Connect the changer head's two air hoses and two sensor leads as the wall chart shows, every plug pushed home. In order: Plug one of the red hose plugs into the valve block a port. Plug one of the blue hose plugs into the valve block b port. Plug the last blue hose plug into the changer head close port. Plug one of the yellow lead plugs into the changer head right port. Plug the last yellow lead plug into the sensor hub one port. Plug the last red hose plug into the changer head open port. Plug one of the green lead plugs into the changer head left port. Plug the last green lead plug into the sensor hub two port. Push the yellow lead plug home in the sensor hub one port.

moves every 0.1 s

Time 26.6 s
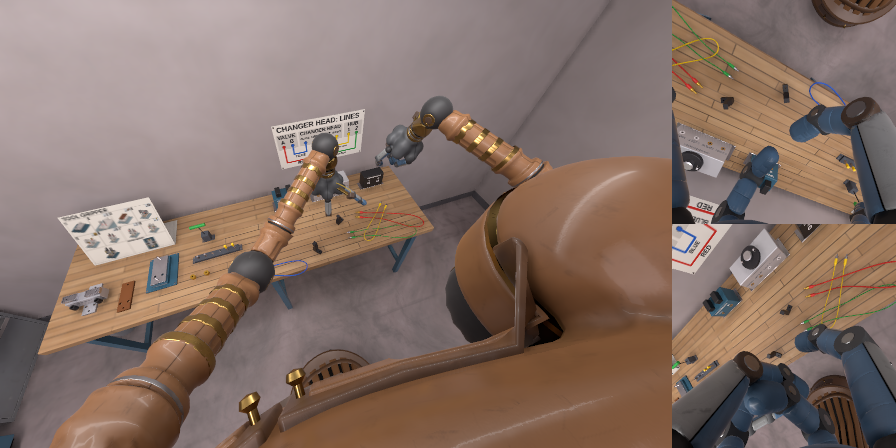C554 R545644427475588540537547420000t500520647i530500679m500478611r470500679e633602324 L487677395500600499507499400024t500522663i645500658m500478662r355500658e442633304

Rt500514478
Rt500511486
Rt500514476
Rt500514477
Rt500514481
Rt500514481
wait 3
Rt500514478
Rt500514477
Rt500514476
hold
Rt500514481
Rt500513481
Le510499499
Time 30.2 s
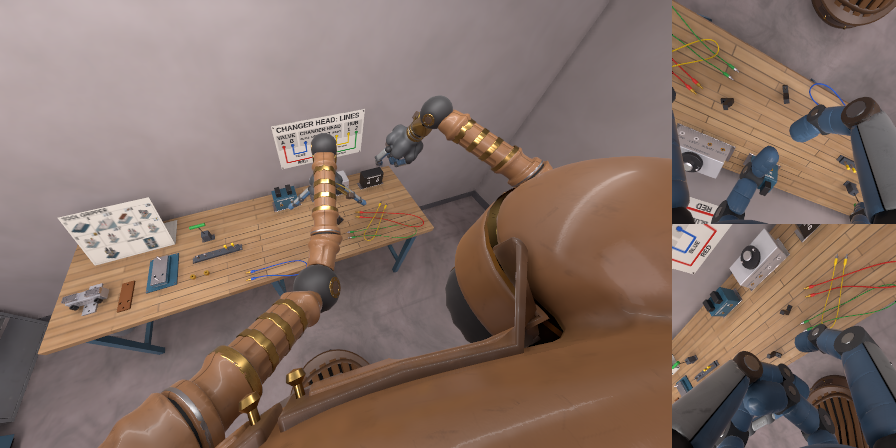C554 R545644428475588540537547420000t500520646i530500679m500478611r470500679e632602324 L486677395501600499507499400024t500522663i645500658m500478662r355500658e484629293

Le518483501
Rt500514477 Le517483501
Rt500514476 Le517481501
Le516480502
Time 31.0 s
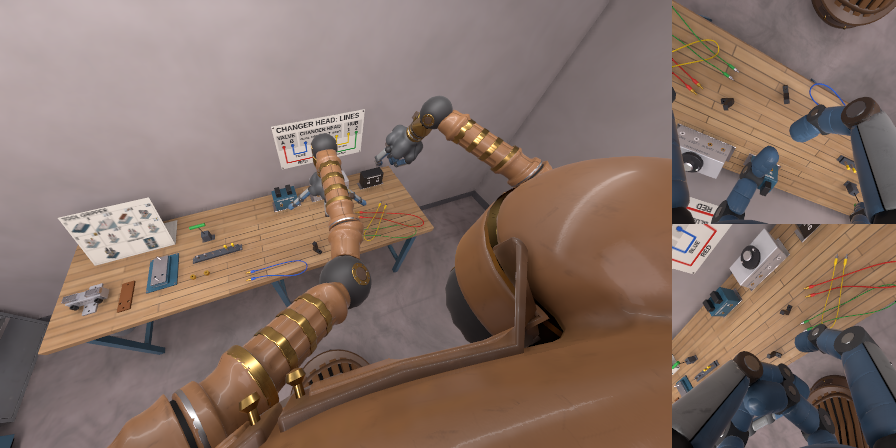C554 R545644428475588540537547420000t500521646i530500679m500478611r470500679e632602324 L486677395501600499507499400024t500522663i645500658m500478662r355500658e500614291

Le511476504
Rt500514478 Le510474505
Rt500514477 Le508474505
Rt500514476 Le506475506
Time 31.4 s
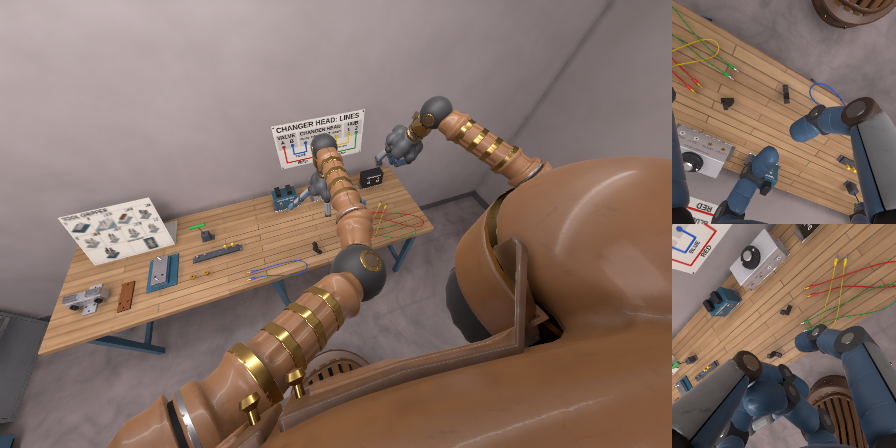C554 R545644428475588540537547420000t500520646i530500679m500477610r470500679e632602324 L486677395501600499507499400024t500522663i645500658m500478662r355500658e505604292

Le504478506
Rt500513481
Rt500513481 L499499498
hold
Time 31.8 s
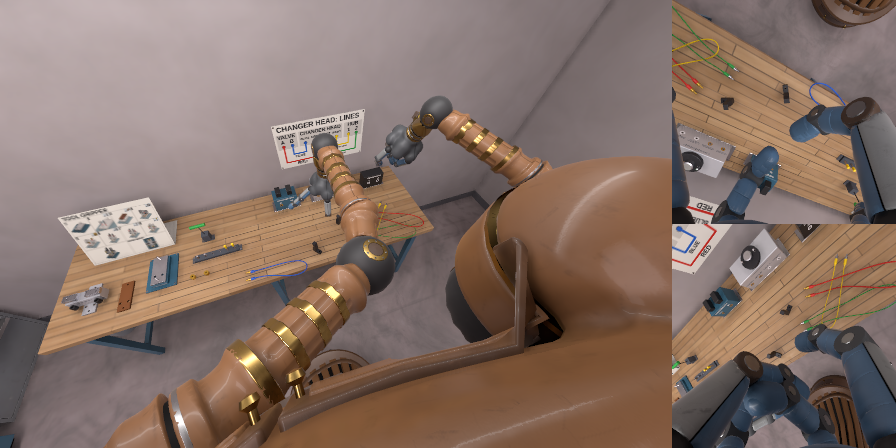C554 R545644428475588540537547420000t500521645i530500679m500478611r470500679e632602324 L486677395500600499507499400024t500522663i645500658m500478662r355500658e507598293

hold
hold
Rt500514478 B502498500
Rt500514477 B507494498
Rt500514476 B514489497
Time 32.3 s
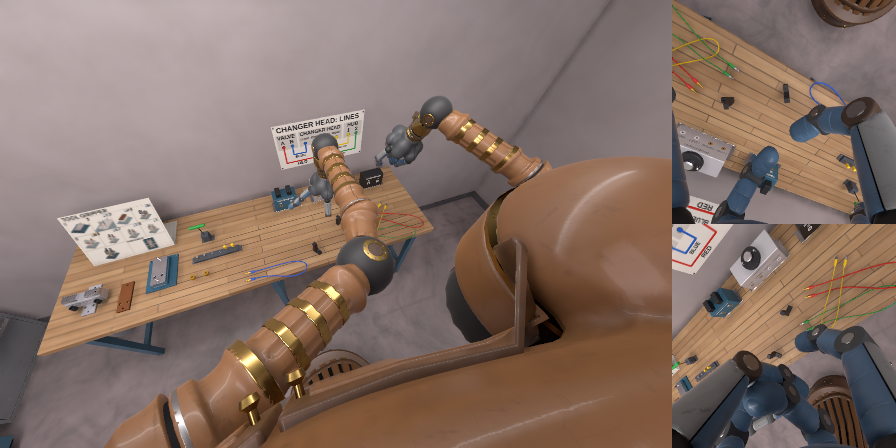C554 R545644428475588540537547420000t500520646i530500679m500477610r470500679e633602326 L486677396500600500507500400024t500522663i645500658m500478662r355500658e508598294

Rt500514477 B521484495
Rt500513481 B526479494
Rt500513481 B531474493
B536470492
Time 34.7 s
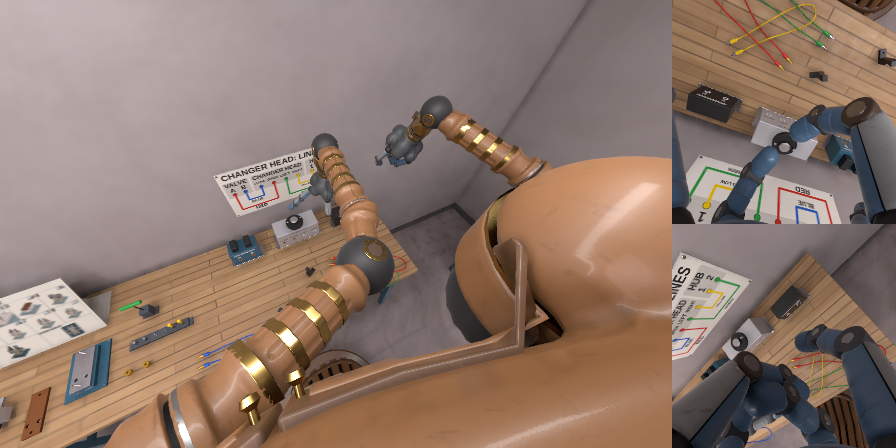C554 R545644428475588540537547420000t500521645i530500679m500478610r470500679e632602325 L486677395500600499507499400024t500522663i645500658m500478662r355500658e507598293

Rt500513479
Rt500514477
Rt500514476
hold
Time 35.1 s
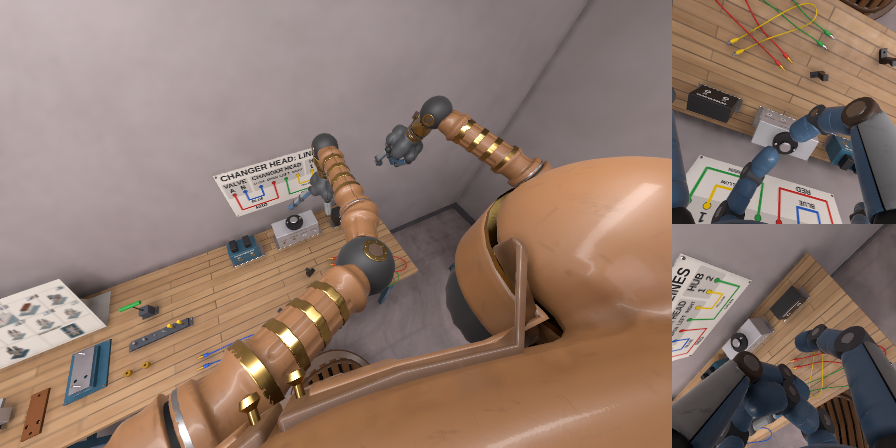C554 R545644427475588540537547420000t500521644i530500679m500478610r470500679e632602324 L486677395500600499507499400024t500522663i645500658m500478662r355500658e508598292

Rt500513481
Rt500513481 L499500499
L498500500501499501500
L498500501501498502500
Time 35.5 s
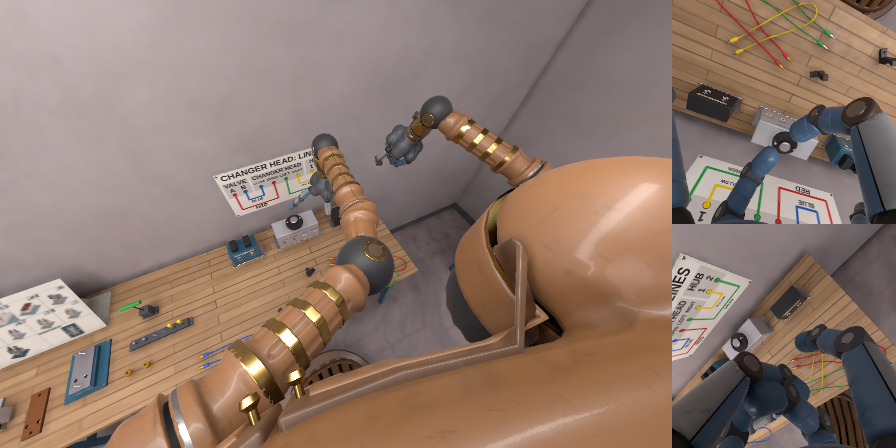C554 R545644428475588540537547420000t500521645i530500679m500478610r470500679e632602324 L486677395499600500508500400024t500522663i645500658m500478662r355500658e507598293

R499499498 L498501500501498502500
Rt500513479 L497501500502497503500e495508501
Rt500514477 L497501501503496503500
Rt500514476 L497502502503496503500e494511500
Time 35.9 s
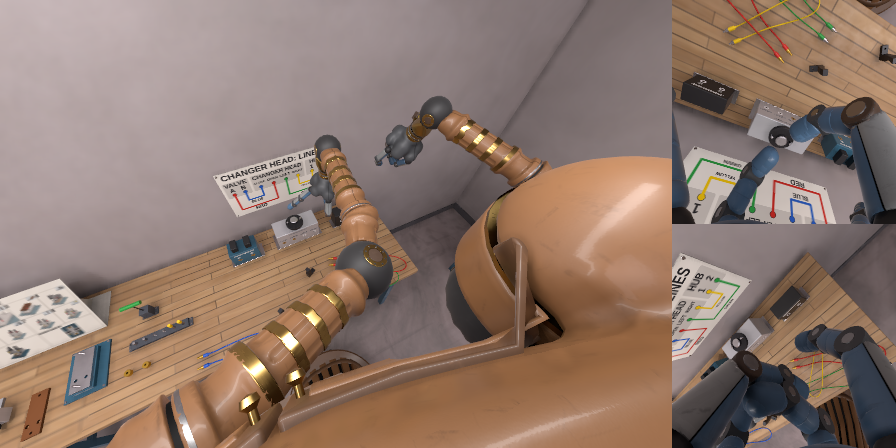C554 R545644428475588540537547420000t500520645i530500679m500477610r470500679e632602324 L485678397495600502512503401024t500522663i645500658m500478662r355500658e507601291

L497502503504496504500
Rt500513481 L497504503504495505500e495512499
Rt500513481 L498503504505494505500e494513499
L498504504505494505500e493515498
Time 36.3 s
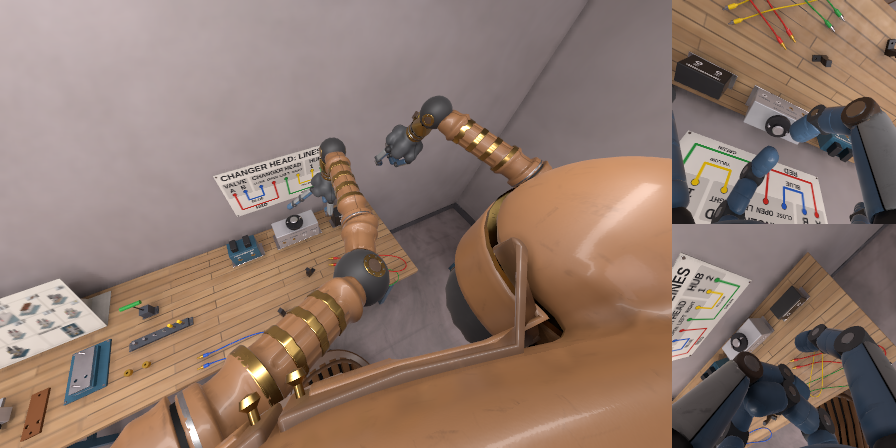C554 R545644428475588540537547420000t500521645i530500679m500478610r470500679e632602324 L484680399487599507520510402024t500522663i645500658m500478662r355500658e506607290

L500504504506495505500e494515497
L501505504507495505500e495516496
Rt500513479 L503505504507495504500e494515496
Rt500514477 L504505504507495504500e491518495
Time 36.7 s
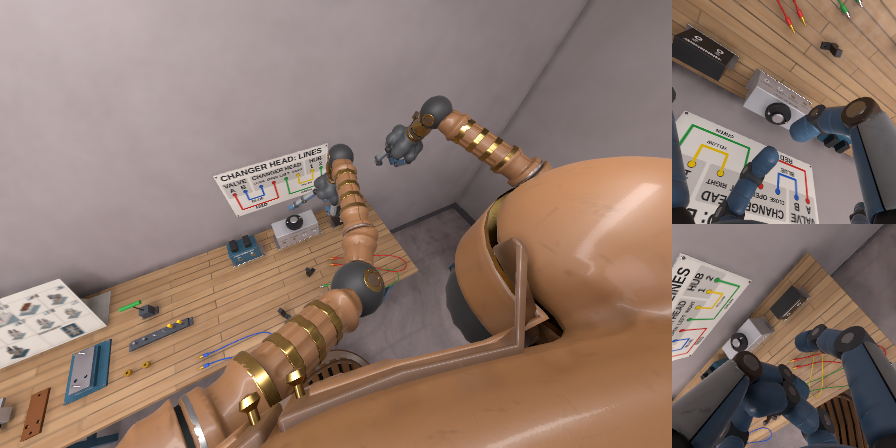C554 R545644428475588540537547420000t500520646i530500679m500477610r470500679e632602324 L484682403479597515527520406024t500522663i645500658m500478662r355500658e505614287

Rt500514476 L505505504508496503500e490519496
L507506504507499502500e490517498
Rt500513481 L509505504505501500500e487515501
Rt500513481 L510505504503504498500e485514504
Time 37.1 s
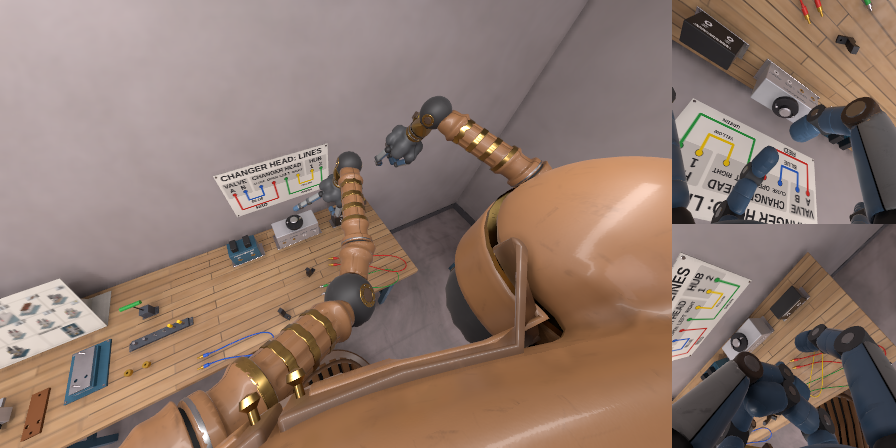C554 R545644428475588540537547420000t500521644i530500679m500478610r470500679e632602324 L488685406475594523529530409024t500522663i645500658m500478662r355500658e500623284

L511504503501508497500e483512507
L511502502498511495500e482508509
L510500501496514494500e481504512
Rt500513479 L509499501495516493500e480501514
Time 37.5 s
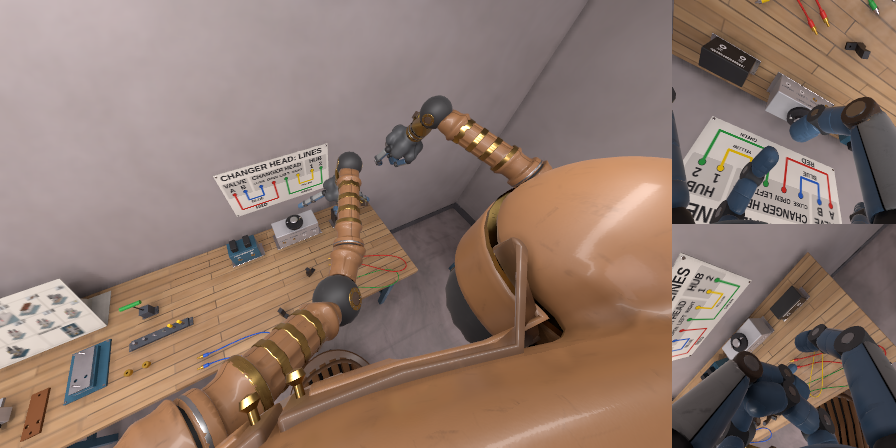C554 R545644428475588540537547420000t500521646i530500679m500477610r470500679e632602324 L494686407484596524516526405024t500522663i645500658m500478662r355500658e493628286

Rt500514477 L509497500495518492500e480500515
Rt500514476 L508496497495520491500e480501514
L508494496495521491500e479499515
Rt500513481 L508493495495522491500e478497516
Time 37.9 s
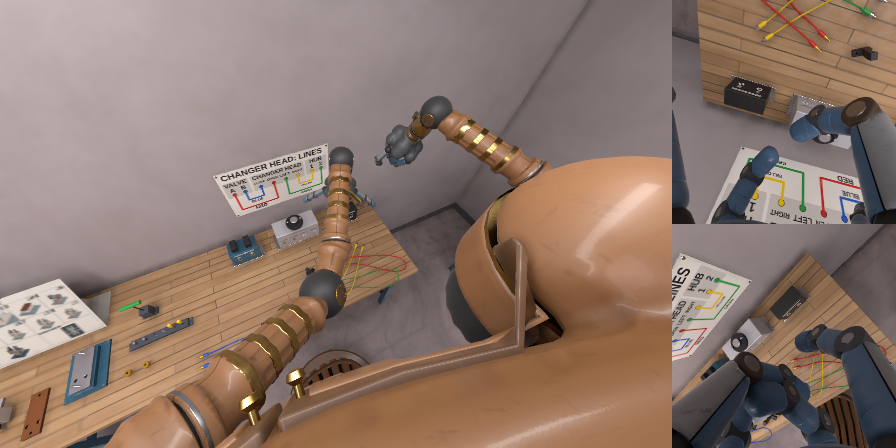C554 R545644428475588540537547420000t500521643i530500679m500478610r470500679e632602324 L499685407501598518490518402024t500522663i645500658m500478662r355500658e485630290

Rt500513481 L508493493495523491500e478497516
L508492491496523491500e478498515
L507490490496523490500e477497515
L507488490497523490500e477495516
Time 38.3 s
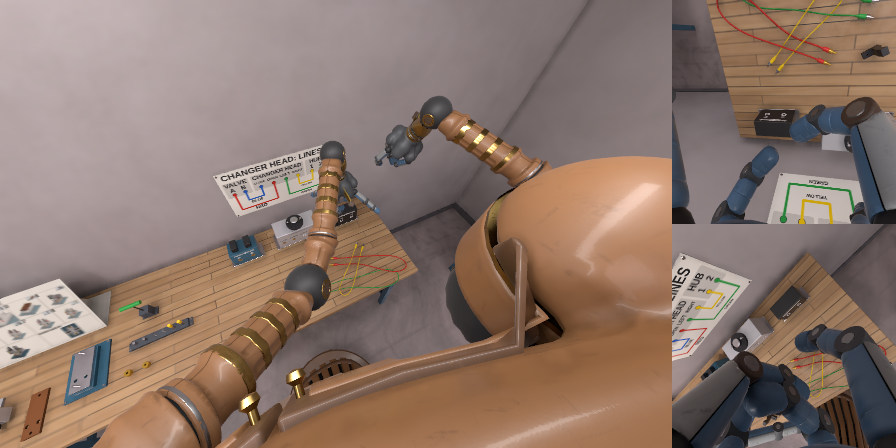C554 R545644428475588540537547420000t500521645i530500679m500477610r470500679e632602324 L504683403518598508458515410024t500522663i645500658m500478662r355500658e476632295

L506485491498522490500e477494516
Rt500514477m500497502 L506480493499519490500e477492516
Rt500514476 L506476497500514492500e478489516
L506472501501507495500e480487517
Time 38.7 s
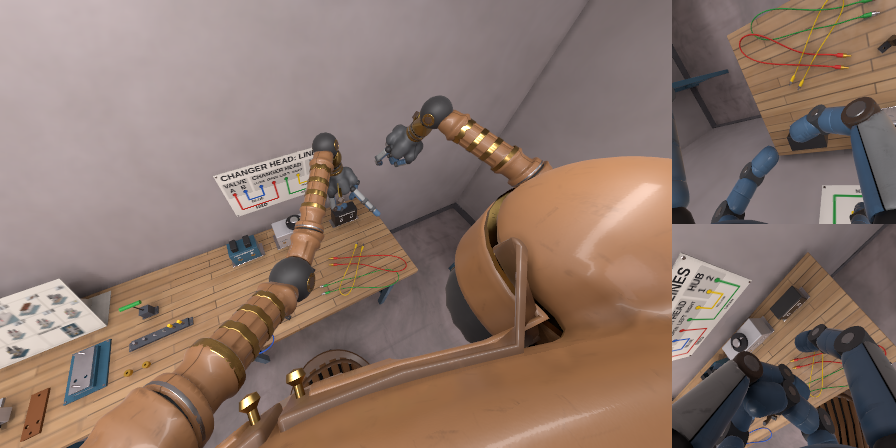C554 R545644428475588540537547420000t500521644i530500679m500478610r470500679e632602324 L508675401531595500437521425024t500522663i645500658m500478662r355500658e467631299

Rt500513481 L506470505502502497500e482485517
Rt500513481 L506470508502498498500e484483516
L505471509502495499500e485482516
L505472509502493499500e485483515
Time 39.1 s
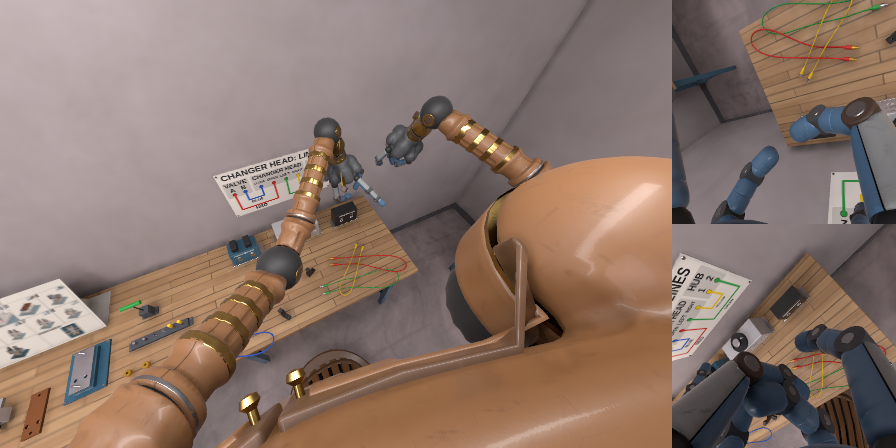C554 R545644428475588540537547420000t500521645i530500679m500477610r470500679e632602324 L511663404532595504439524425024t500522663i645500658m500478662r355500658e459626305

L504475507502492500500e485483514
Rt500513479 L504479505502492501500e486484513
Rt500514477 L503482503501493500500e486484512
Rt500514476 L502486501500493500500e486485511
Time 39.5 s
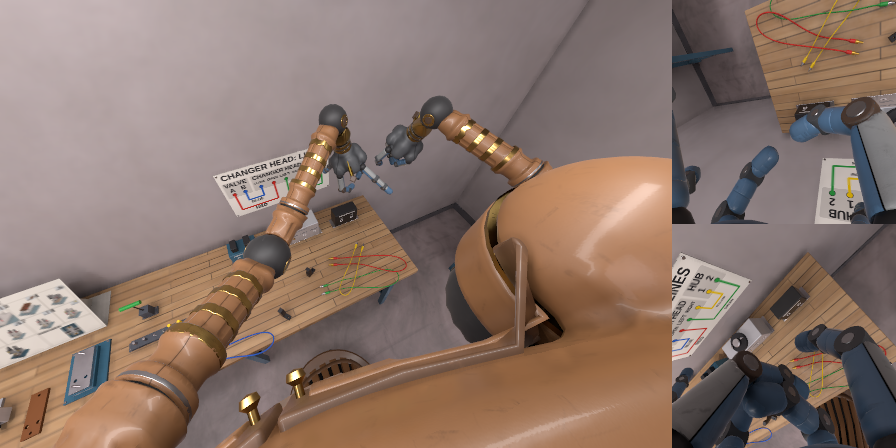C554 R545644427475588540537547420000t500521645i530500679m500477610r470500679e632602324 L514655408530595510448524418024t500522663i645500658m500478662r355500658e453621309

L500489500500492501500e486485511
Rt500513481 L499493498499493501500e486485510
Rt500513481 L498496497499493501500e486485509
L496499496499492502500e486486508
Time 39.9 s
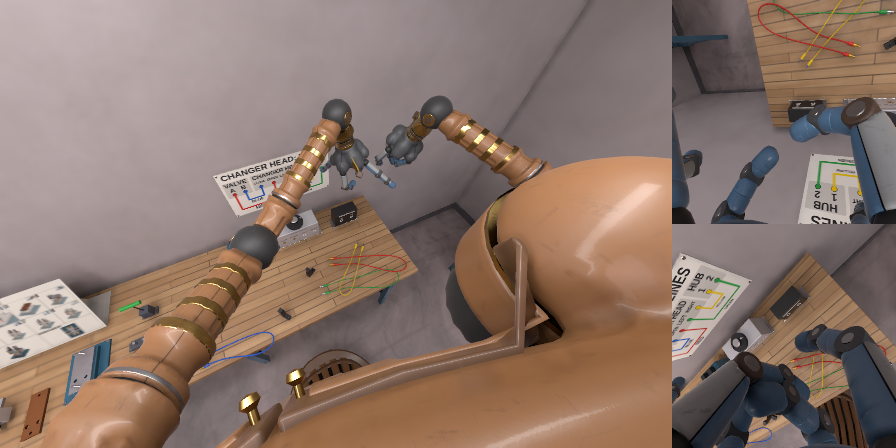C554 R545644427475588540537547420000t500521645i530500679m500478610r470500679e632602324 L514652408526596512458522412024t500522663i645500658m500478662r355500658e445617313

L494502495498493502500e487487508
L493504494497493502500e488487507
Rt500513479 L492507493497493502500e488488506
Rt500514477 L490507493497493502500e488488506
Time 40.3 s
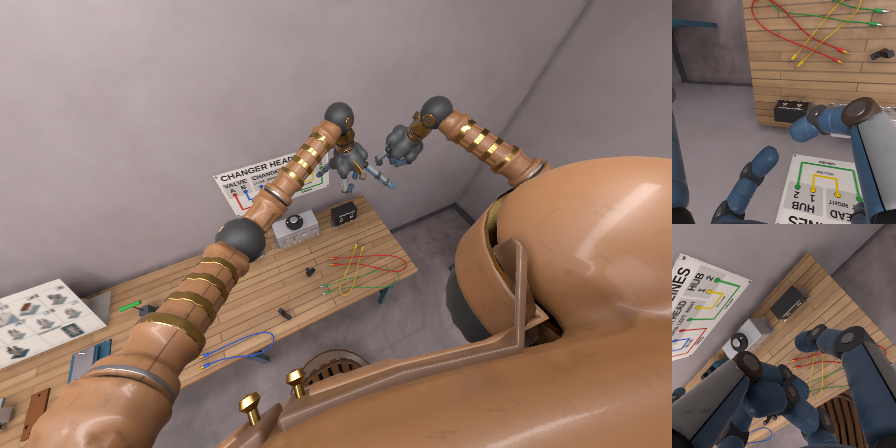C554 R545644427475588540537547420000t500521646i530500679m500477609r470500679e633602324 L511655406520597512468518407024t500522663i645500658m500478662r355500658e438614315

Rt500514476 L489509493497492502500e489489505
L488511493497492503500e490489505
Rt500513481 L487512492497493503500e490489505
Rt500513481 L486513492497493503500e490490504
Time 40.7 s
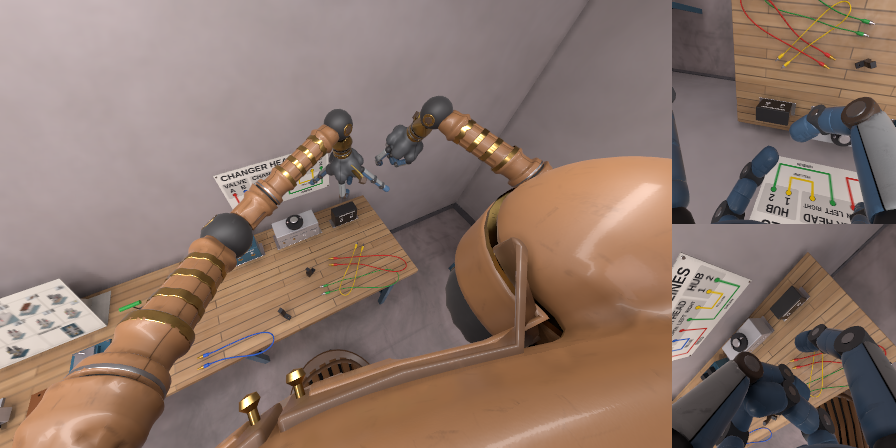C554 R545644427475588540537547420000t500521644i530500679m500477610r470500679e633602324 L506660404514599510479512403024t500522663i645500658m500478662r355500658e431610317

L486513492497493503500e492491503
L485512492496493503500e494492502
L485512491496494502500e493492503
L484513491497494502500e493493503
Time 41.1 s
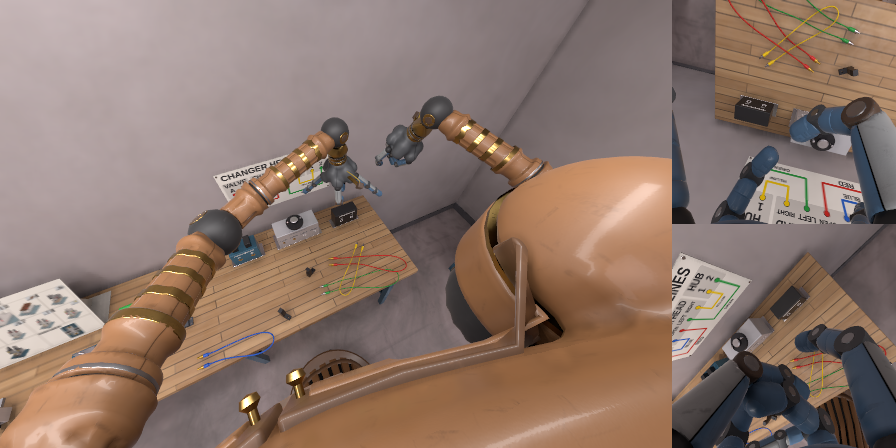C554 R545644427475588540537547420000t500521646i530500679m500477610r470500679e633602324 L499666401509599506489507401024t500522663i645500658m500478662r355500658e425608317

Rt500514477 L485512492497494503500e495492502
Rt500514476 L486510493497494503500e498493502
L487510493498494502500e497495502
Rt500513481 L487510493498495502500e497495502
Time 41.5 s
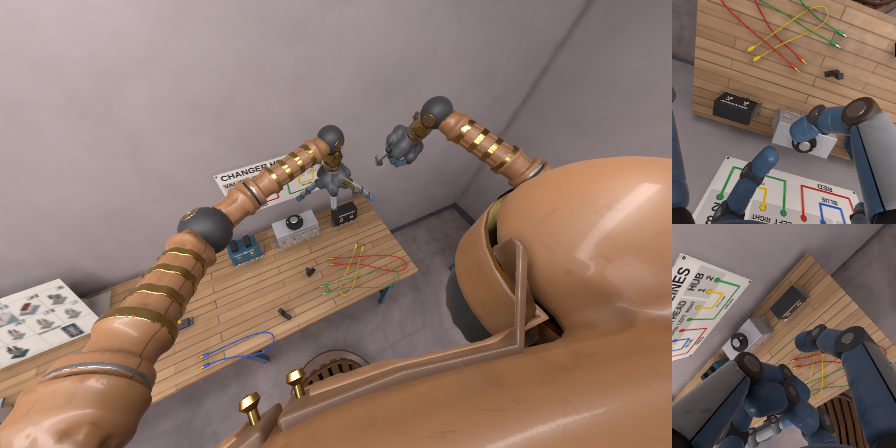C554 R545644427475588540537547420000t500521643i530500679m500477610r470500679e633602324 L493672398504600503499503400024t500522663i645500658m500478662r355500658e421606317

Rt500513481 L488508493498496502500e498494502
L489506493498497502500e500495502
Rt500513480 L491505494498497501500e501496501
L492505495499497501500e502497502
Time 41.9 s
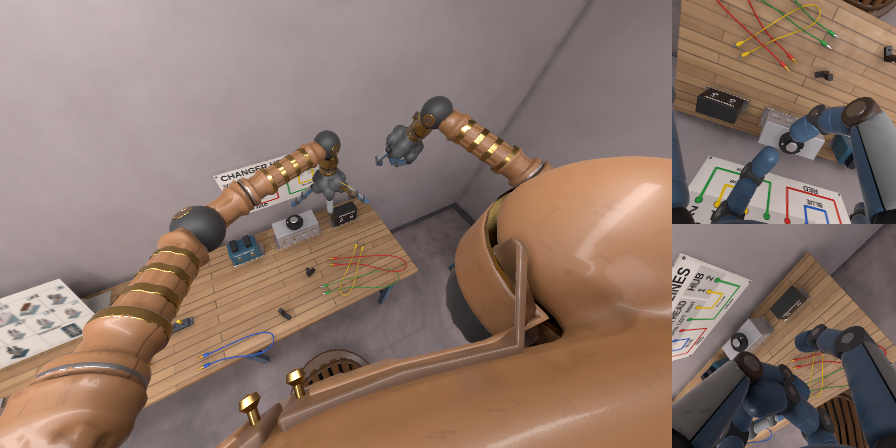C554 R545644427475588540537547420000t500521645i530500679m500477610r470500679e633602324 L489676396501600500504500400024t500522663i645500658m500478662r355500658e418605317

Rt500513479 L493504496499498501500e503497502
Rt500513477 L496502496499499501500
L498500497
hold
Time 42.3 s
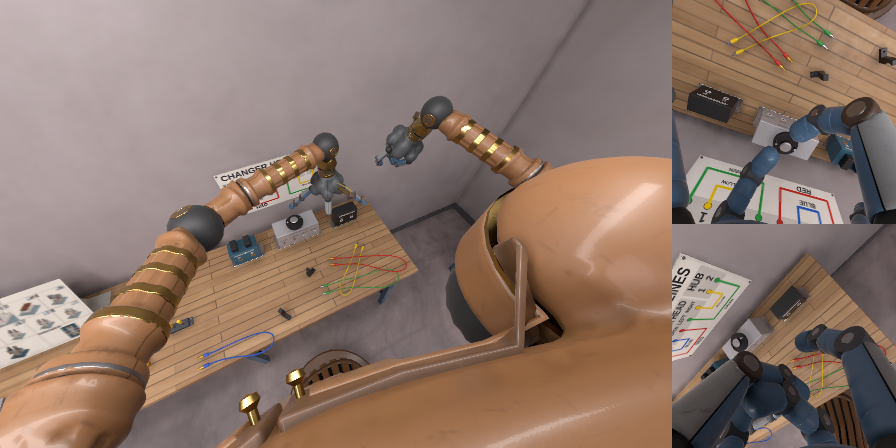C554 R545644427475588540537547420000t500521643i530500679m500477610r470500679e633602324 L487677395500600499506499400024t500522663i645500658m500478662r355500658e417605317

Rt500513480
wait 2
R499499498t500513480 L499500498
R499502498e498503503 L499502498e504502501
R499505498t500513478e498507503 L499505498e504505501
R500508498e498511503 L499509498e505508501
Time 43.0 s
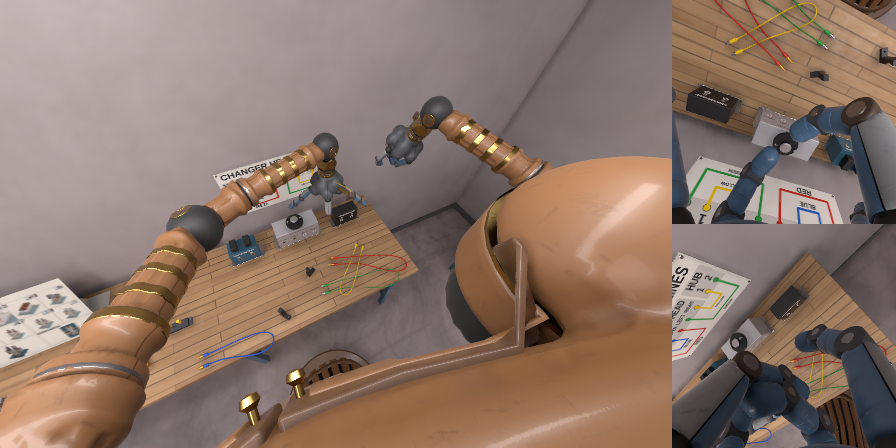C554 R545644427475588540537547420000t500521645i530500679m500477609r470500679e633602324 L487677395500600499506499400024t500522663i645500658m500478662r355500658e417605317

R500511498e498514502 L500512498e505512501
R499515498e498517503 L500515498e505516501
R499518498t500513480e498520503 L499518498e505518501
R499521498e498522502 L499521498e505520501
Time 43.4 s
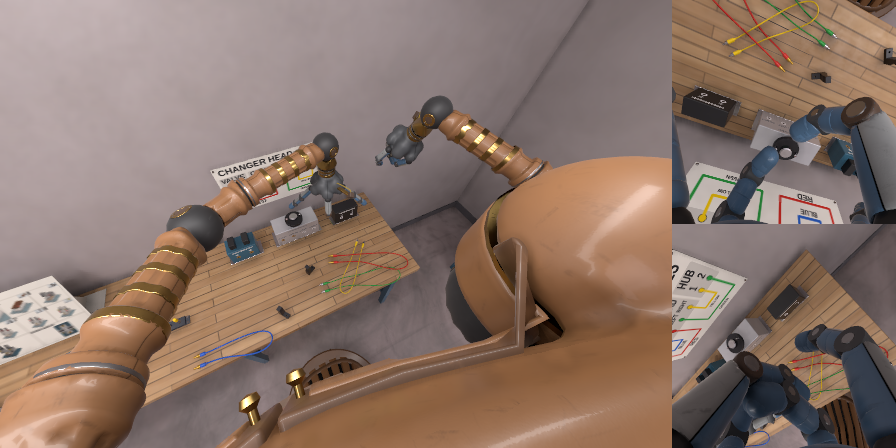C554 R545644427475588540537547420000t500521643i530500679m500477610r470500679e633602324 L487677395500600499506499400024t500522663i645500658m500478662r355500658e417605317

R499524498e498524502 L499524498e506522501
R500525498t500513480e498525502 L500525498e506523500
R500523498e498524502 L500523498e505522501
R499521498t500513478e498523502 L499521498e505521501
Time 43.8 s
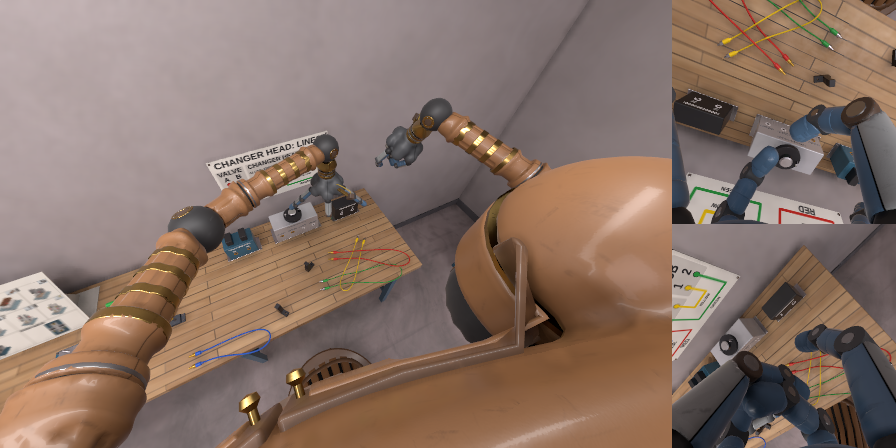C554 R546646427475588540537547420000t500521645i530500679m500477609r470500679e633603323 L487679395500600499506499400024t500522663i645500658m500478662r355500658e417605317

R499520498e498522503 L499520498e505520501
R499521498e498522503 L499521498e505521501
R499521498e498522503 L499521498e505521501
R500520498t500513480e498522502 L500521498e505520501
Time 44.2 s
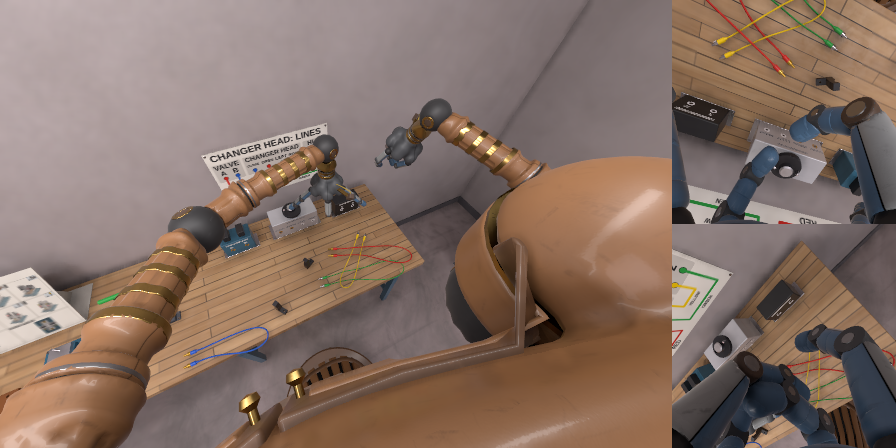C554 R545646428475588540537547420000t500521643i530500679m500477610r470500679e633603324 L487679395500600499506499400024t500522663i645500658m500478662r355500658e417606317

R500518498e498521503 L500519498e505519501
R499519498e498521503 L499519498e505520501
R499520498t500513480e498522503 L499520498e505520501
R499519498e498522503 L499520498e504520501
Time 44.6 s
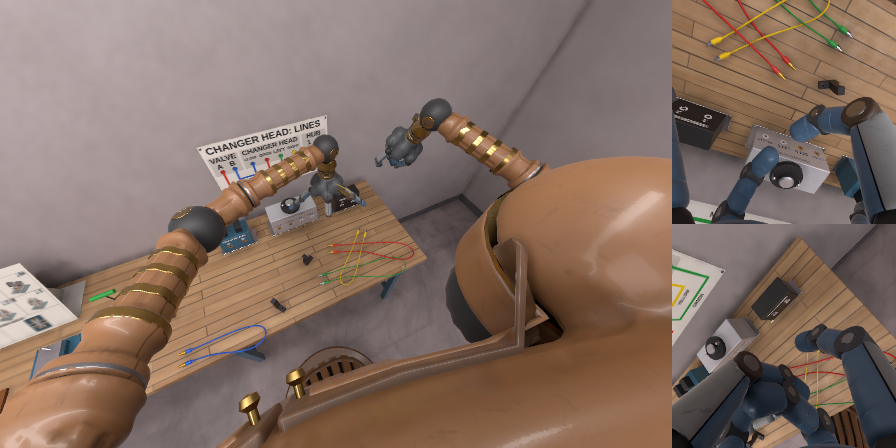C554 R545646428475588540537547420000t500521644i530500679m500477609r470500679e633603324 L487679395500600499506499400024t500522663i645500658m500478662r355500658e417605317

R500520499t500513478e498522503 L499520498e505520501
R499521499e498522502 L500521498e505520501
R499520498e498521502 L500520498e505520501
R500518498e498520502 L499518498e505519501
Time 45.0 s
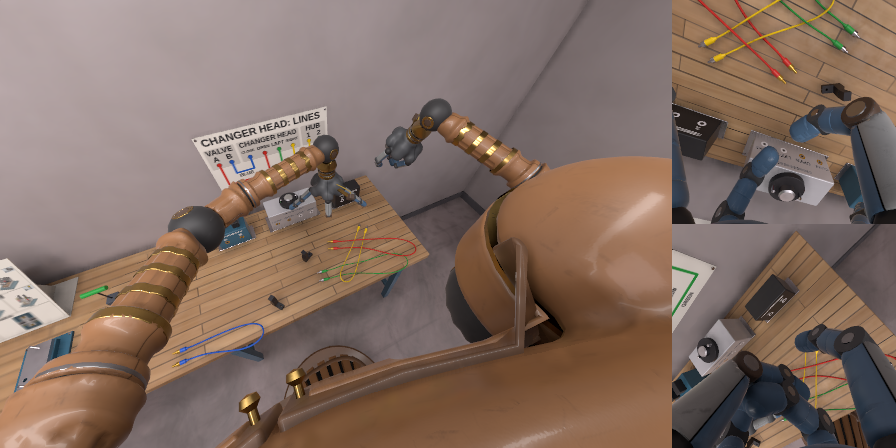C554 R545646428475588540537547420000t500521643i530500679m500477609r470500679e633603324 L487679395500600499506499400024t500522663i645500658m500478662r355500658e417605317

R500517498t500513480e498519502 L499517498e504518501
R499519498e498521502 L500519498e505519501
R499519498e498521503 L500519499e505519501
R499519498t500513480e498521503 L500519499e504520501
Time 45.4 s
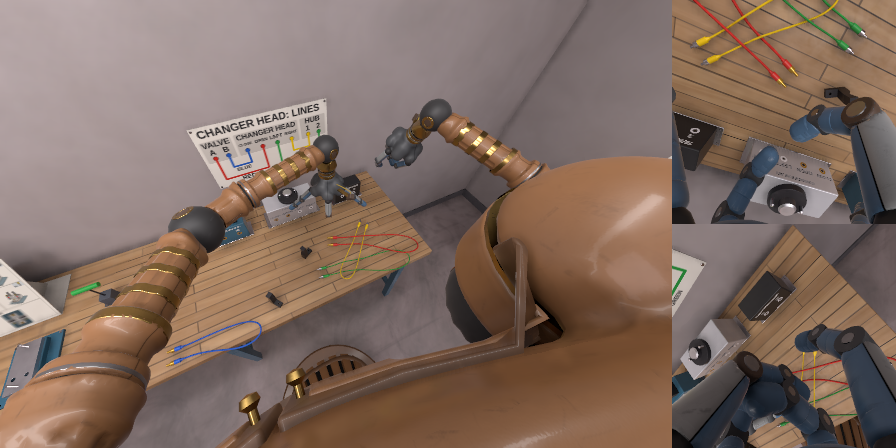C554 R545646428475588540537547420000t500521644i530500679m500477609r470500679e633603324 L487679396500600499506499400024t500522663i645500658m500478662r355500658e417605318

R500519498e498521502 L499520498e504520501
R500519498t500513479e498521502 L499520498500499500500e504520501
R499520499t500513477e498522502 L499520498e504520501
R499520499e498522503 L500520498e504520501
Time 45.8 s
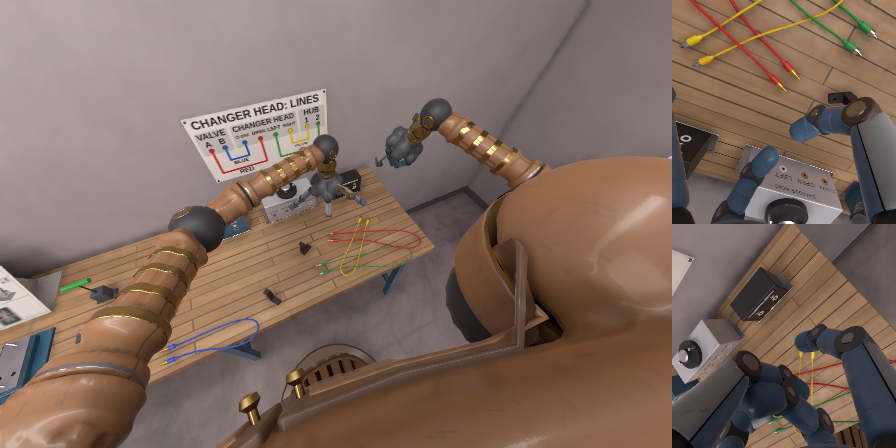C554 R546646428475588540537547420000t500521644i530500679m500477609r470500679e633603324 L487679396500600499507499400024t500522663i645500658m500478662r355500658e417605317

R499520498e498522502 L500520498e505521501
R500519498t500513480e498521502 L499519499e505520501
R500518498e498520502 L499519499e504519501
R499519498e498521502 L500519498e504519501
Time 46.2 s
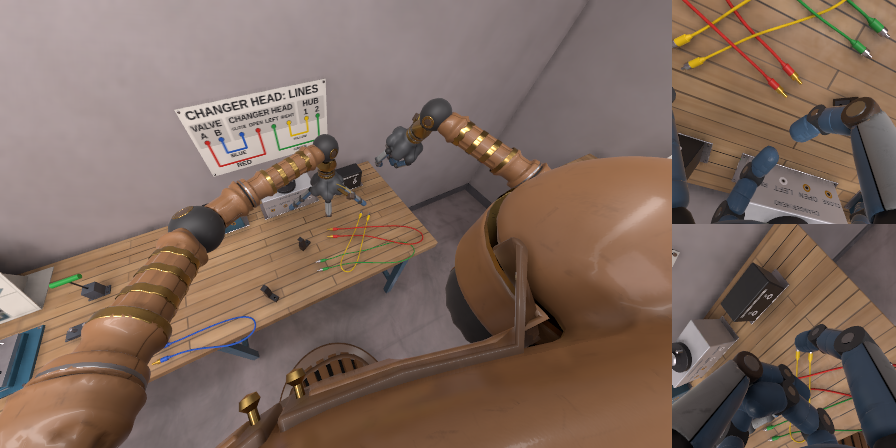C554 R546646428475588540537547420000t500521643i530500679m500477609r470500679e633603324 L487679396500600499507499400024t500522663i645500658m500478662r355500658e417605318

R499519499t500513480e498521502 L500520498e504520501
R499519499e498521502 L499520498e504520501
R500518498t500513479e498520502 L499518499e504519501
R500515498t500513478e499519503 L499515499e503518501
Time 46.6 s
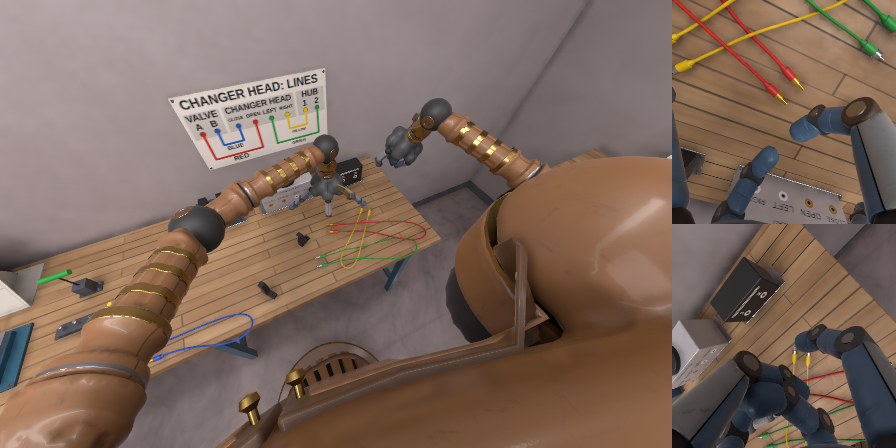C554 R546646428475588540537547420000t500521645i530500679m500477609r470500679e633603324 L487679396500600499507499400024t500522663i645500658m500478662r355500658e417605318

R500511499e499516503 L500511498e503515502
R499508499t500513478e498511503 L500508498e504510501
R499504498t500513481e498506502 L500505498e504505501
Rt500513481 L499502498
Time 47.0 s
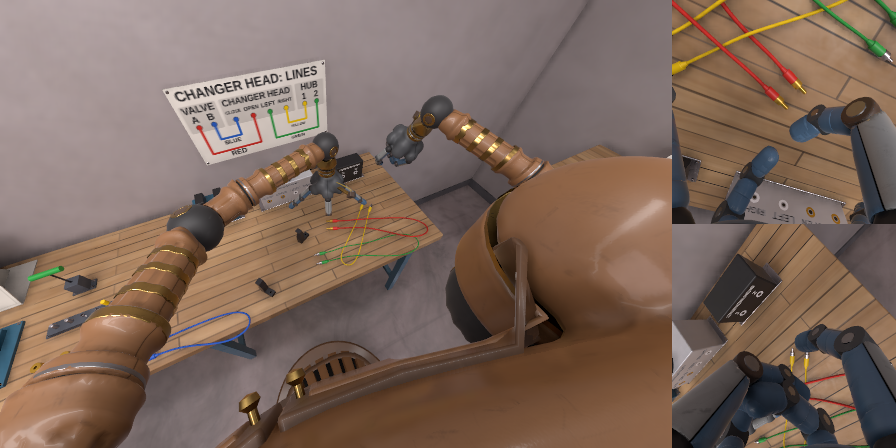C554 R545644428475588540537547420000t500521643i530500679m500477609r470500679e633602324 L487677396500600499507499400024t500522663i645500658m500478662r355500658e417604318

hold
hold
hold
Rt500513479 L503511499501501500500
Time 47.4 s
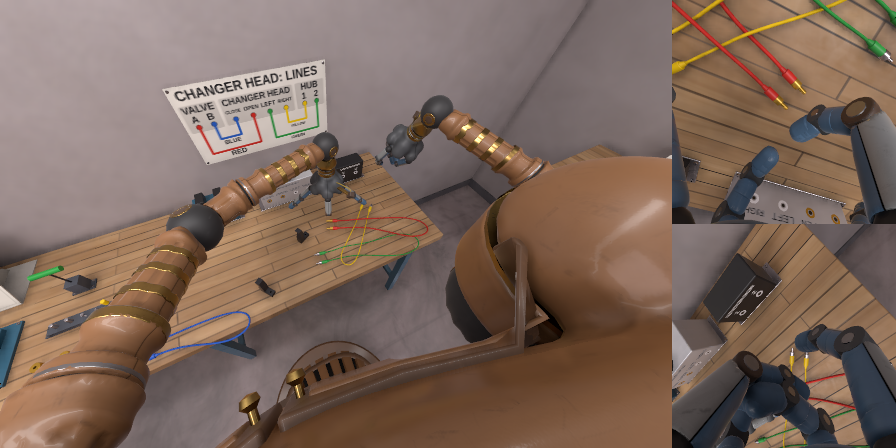C554 R546644428475588540537547420000t500521645i530500679m500477609r470500679e633602324 L487678396500600499507499400024t500522663i645500658m500478662r355500658e417604318

Rt500513478 L506523500
Rt500513477 L508534500
L508538500501501500500
Rt500513481 L506538499
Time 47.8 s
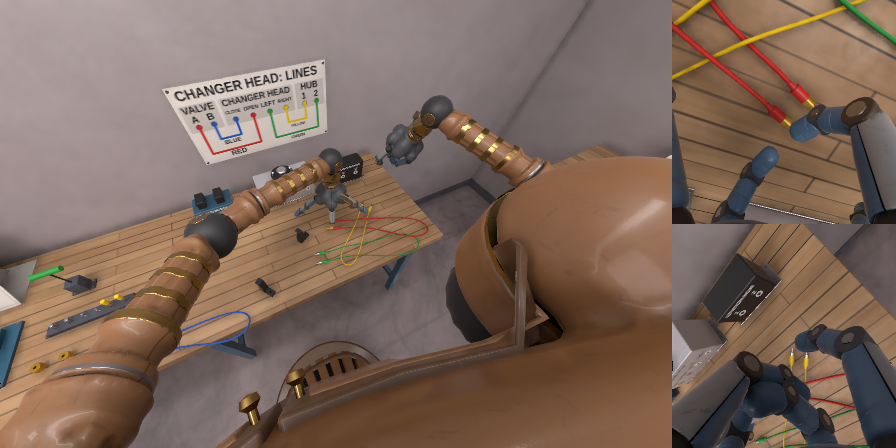C554 R546644428475588540537547420000t500521643i530500679m500477609r470500679e633602324 L490693396500600499505499400024t500522663i645500658m500478662r355500658e423610317

Rt500513481 L503533499e514509496
L501526499
L499518499
L499510498
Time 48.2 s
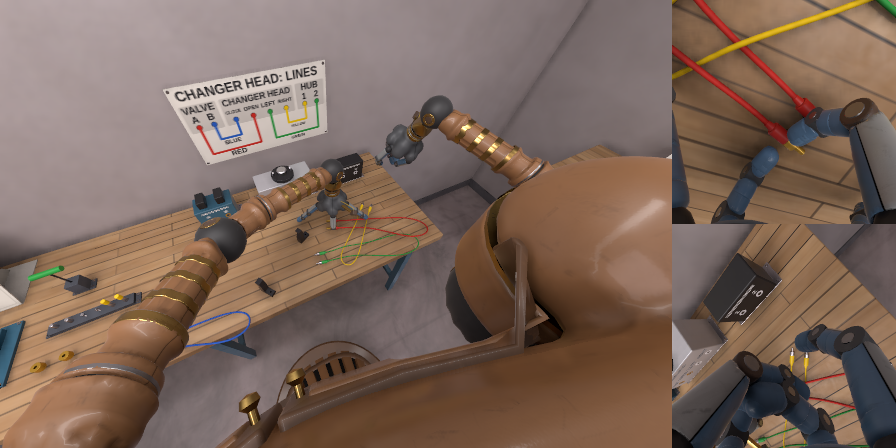C554 R545644428475588540537547420000t500521645i530500679m500477609r470500679e633602325 L491702397500600499505499400020t500518659i645500658m500478662r355500658e428613316

Lt500504503
Rt500513478 L499508498502500500500t500506505
Rt500513477 Lt500507506
Li501500499
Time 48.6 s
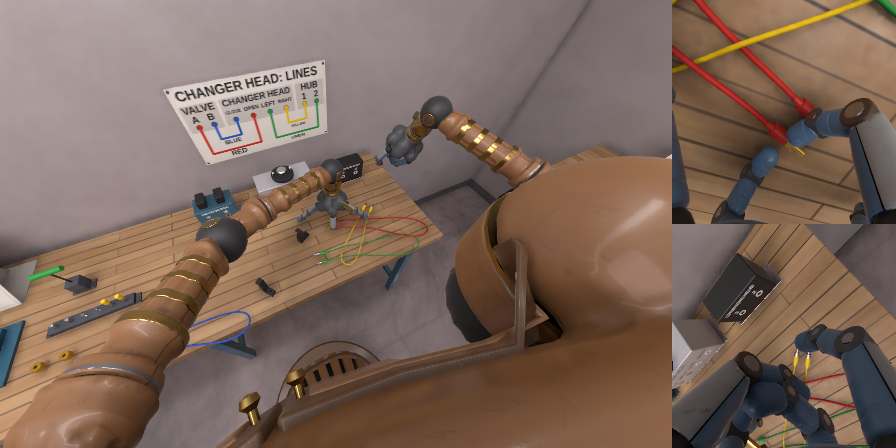C554 R545644428475588540537547420000t500521643i530500679m500477609r470500679e633602325 L491702397500600498505498400020t500518659i645500658m500478662r355500658e428613316

Rt500513481 Lt500508507
Rt500513481 Lt500509508
Lt500510508
Lt500510508
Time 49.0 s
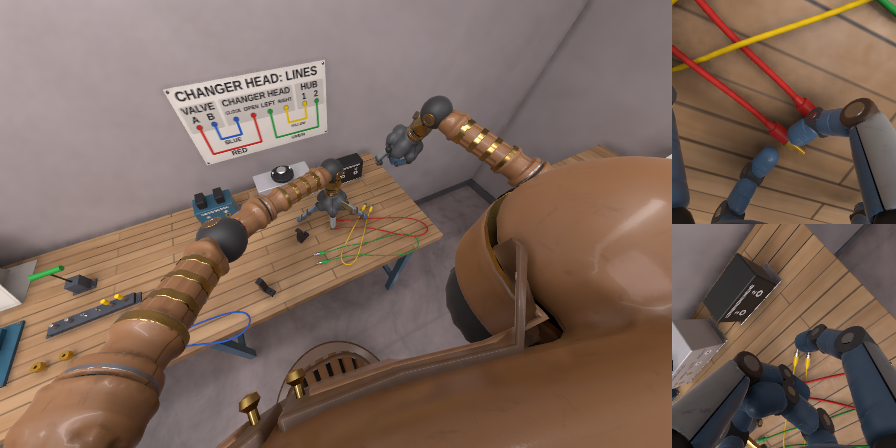C554 R545644428475588540537547420000t500521644i530500679m500477609r470500679e633602325 L491702398500600498505498400021t500519660i645500658m500478662r355500658e429613316

Lt500511508
Lt500511508
Rt500513478 Lt500511509
Rt500513477 Lt500511508
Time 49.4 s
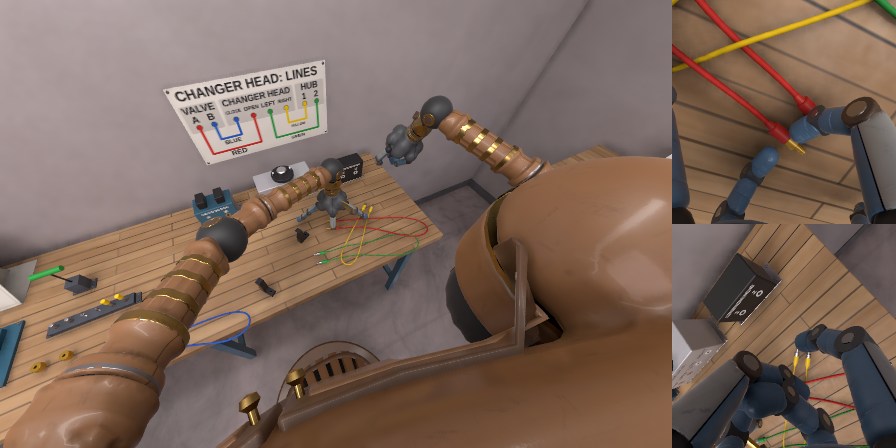C554 R545644428475588540537547420000t500521644i530500679m500477609r470500679e633602325 L491702398500600498505498400024t500521662i645500659m500478662r355500658e429613316

Lt500510508
Rt500513481
Rt500513481
hold
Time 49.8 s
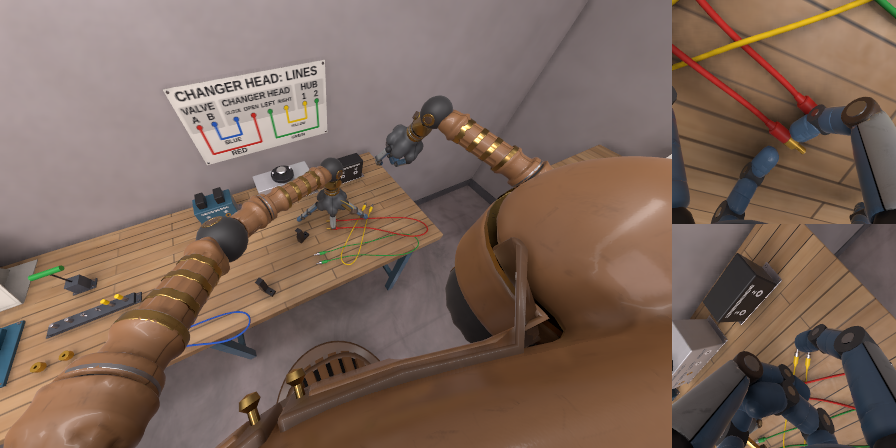C554 R545644428475588540537547420000t500521644i530500679m500477609r470500679e633602325 L491702398500600498505498400025t500522663i645500659m500478662r355500658e429613316

hold
hold
hold
Rt500513478 Lt500507506i501500499
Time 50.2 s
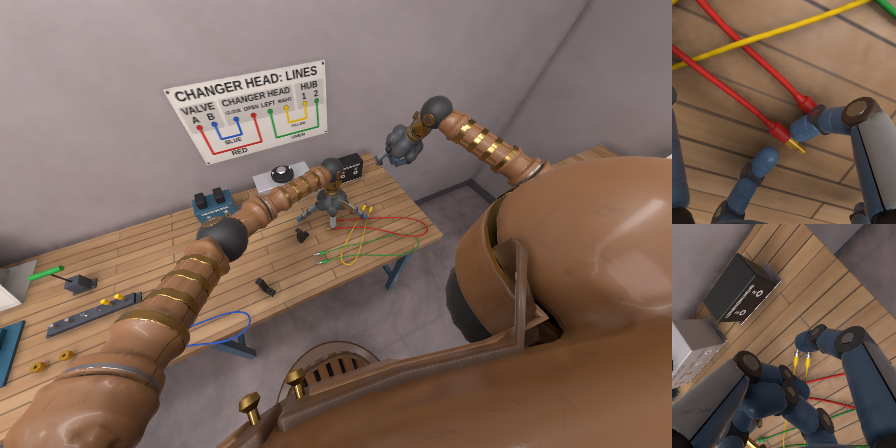C554 R545644428475588540537547420000t500521645i530500679m500477609r470500679e633602325 L491702398500600498505498400025t500522663i645500659m500478662r355500658e429613316

Rt500513477m500498503 Lt500497501m500505500
Lt500495500
Rt500513481 Lt500495500m500505500
Rt500513481 Lt500498502m500505500
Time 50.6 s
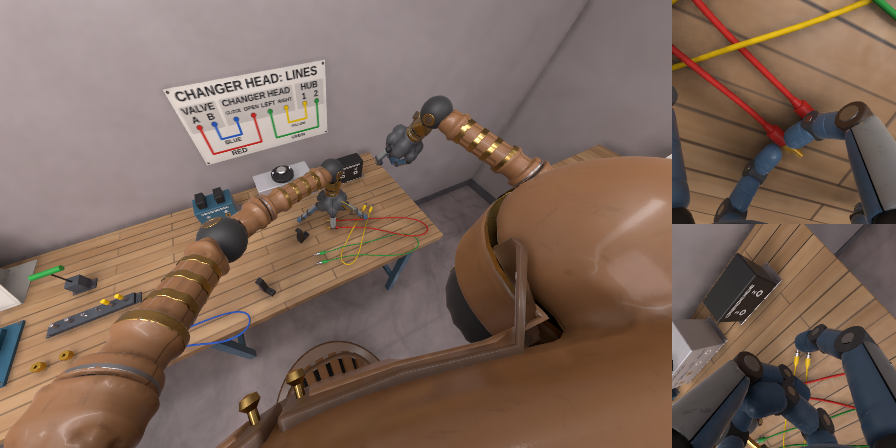C554 R545644428475588540537547420000t500521643i530500679m500477609r470500679e633602325 L491702397500600498505498400011t500514660i645500659m500483663r355500658e429613316

Lt500498502m500505500
Rt500513480 Lt500498503m500505500
L499508499t500499500i501500499m500506496
Rt500513479 Lt500492494i498500502m500517487r503500503
